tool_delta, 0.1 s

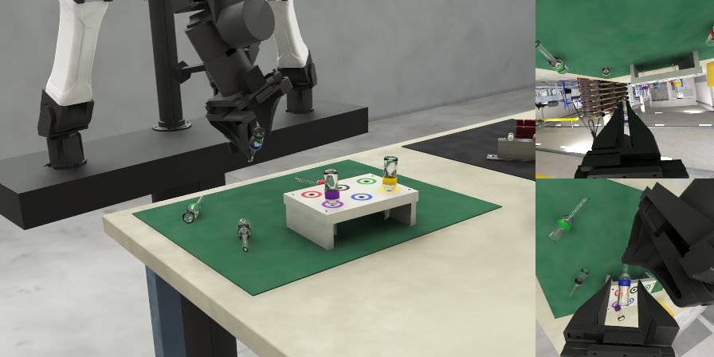R -32 235 950, 42 90 12, 72 -41 56, 44. L -38 266 985, 28 41 -87, 96 -5 29, 6. Camera 359, -1 30 95, 100 5 0

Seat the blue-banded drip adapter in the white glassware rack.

R500499501500500500476 L500500500500500500496
